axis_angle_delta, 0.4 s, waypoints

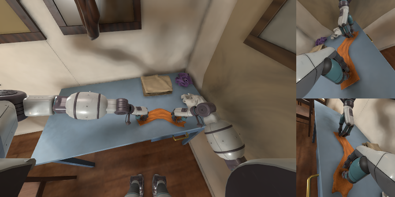R 445 -226 826, -1 0 -100, 49 87 0, 3, tips 22 48 152, 30 72 154, 6 71 154. L 455 47 827, -1 1 -100, -45 89 1, 1, tips 21 -49 152, 30 -70 154, 6 -70 154. Base. Head 0 52. Camera 102 0 1542, 61 0 -79, 0 -100 0

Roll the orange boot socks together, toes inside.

right position: -0.3 -0.5 0.0; gripper: 1.9; thumb: -0.1 -0.9 0.1; index: 0.0 0.4 0.1; middle: 0.0 0.9 0.2
left position: -0.2 0.4 0.0; gripper: 1.4; thumb: 0.1 0.6 0.1; index: 0.0 -0.4 0.1; middle: -0.1 -0.6 0.1
base: 0.0 0.0 0.0
head: 0.1 0.0
